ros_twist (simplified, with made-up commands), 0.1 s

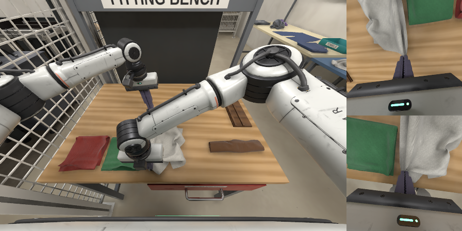R 306 97 884, 6 0 -100, 0 -100 0, 3. L 557 111 976, 4 -11 -99, 0 99 -11, 2. Base. Head 0 49. Camera 148 0 1373, 66 0 -75, 0 -100 0

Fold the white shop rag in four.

right_twist: {linear: {x: 0.017, y: -0.042, z: -0.017}, angular: {x: 0.00, y: -0.08, z: 0.00}}
right_gripper: {position: 0.003}
left_twist: {linear: {x: 0.000, y: 0.000, z: 0.000}, angular: {x: -0.02, y: -0.01, z: 0.00}}
left_gripper: {position: 0.002}
cmd_vel: {linear: {x: 0.000, y: 0.000}, angular: {z: 0.00}}
head: {pan: 0.00, tilt: 0.00}
